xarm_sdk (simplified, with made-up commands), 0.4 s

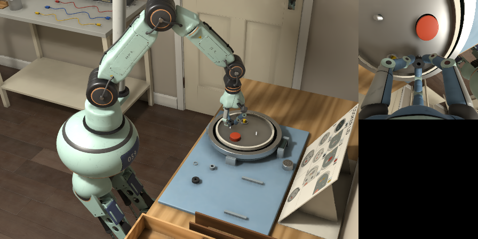R 418 210 937, 0 0 -100, -96 -30 0, 20, tips 0 -16 146, 15 9 145, -18 10 146. Base. Camera 844 -1206 2045, -34 73 -60, 92 40 -3
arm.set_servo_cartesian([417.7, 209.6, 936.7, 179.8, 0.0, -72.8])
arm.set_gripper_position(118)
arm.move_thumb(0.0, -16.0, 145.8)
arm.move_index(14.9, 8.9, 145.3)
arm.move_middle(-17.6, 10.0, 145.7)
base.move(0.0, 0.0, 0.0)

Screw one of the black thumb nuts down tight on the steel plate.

arm.set_servo_cartesian([417.9, 209.7, 927.4, 179.8, 0.0, -72.8])
arm.set_gripper_position(29)
arm.move_thumb(0.0, 3.8, 134.6)
arm.move_index(-8.9, -3.5, 130.3)
arm.move_middle(7.2, -4.5, 129.3)
